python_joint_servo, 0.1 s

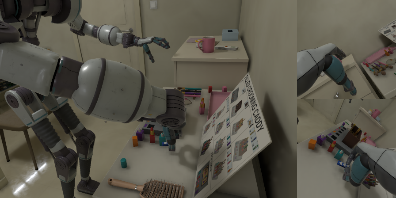R joints 94 42 -107 74 128 -47 -84, 732 -198 34, 4 0 -100, -4 100 -1, 1, tips 24 42 133, 27 72 135, 9 55 80. L joints -38 52 32 126 -23 -7 80, 492 498 207, 67 -6 -74, -74 7 -67, 119, tips 22 14 152, 30 -130 154, 6 -130 154. Torso joints 517. Base. Camera 864 -794 528, -31 84 -44, 95 31 -7
right.servo_j([1.639, 0.730, -1.871, 1.299, 2.240, -0.816, -1.458])
right.gripper.move(0.001)
right.move_thumb(0.024, 0.042, 0.133)
right.move_index(0.027, 0.072, 0.135)
right.move_middle(0.009, 0.055, 0.080)
left.servo_j([-0.665, 0.914, 0.564, 2.206, -0.400, -0.120, 1.399])
left.gripper.move(0.119)
left.move_thumb(0.022, 0.014, 0.152)
left.move_index(0.030, -0.130, 0.154)
left.move_middle(0.006, -0.130, 0.154)
torso.move(0.517)
base.move(0.000, 0.000, 0.000)

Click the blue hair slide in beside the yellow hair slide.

right.servo_j([1.709, 0.801, -1.913, 1.489, 2.137, -0.643, -1.378])
right.gripper.move(0.000)
right.move_thumb(0.025, 0.047, 0.131)
right.move_index(0.028, 0.067, 0.133)
right.move_middle(0.009, 0.056, 0.079)
left.servo_j([-0.666, 0.915, 0.565, 2.207, -0.400, -0.122, 1.399])
